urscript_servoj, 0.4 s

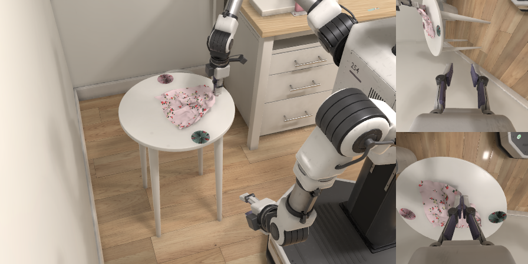R joints 146 60 126 -94 -48 41, 384 -454 702, 0 -7 -100, -12 99 -7, 2. L joints 123 3 117 88 -50 -78, 483 91 736, 7 -78 -62, -14 61 -78, 40. Torso joints 490. Camera 813 688 1662, -21 -69 -70, -96 29 0
servoj([2.5432, 1.0511, 2.1973, -1.6370, -0.8453, 0.7191]) # right
rq_move(251) # right
servoj([2.1478, 0.0497, 2.0429, 1.5369, -0.8710, -1.3535]) # left
rq_move(149) # left
set_torso([0.490])

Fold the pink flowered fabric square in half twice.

servoj([2.6120, 1.2472, 2.0384, -1.2792, -0.8903, 0.1927]) # right
rq_move(255) # right
servoj([2.1475, 0.0499, 2.0420, 1.5363, -0.8699, -1.3523]) # left
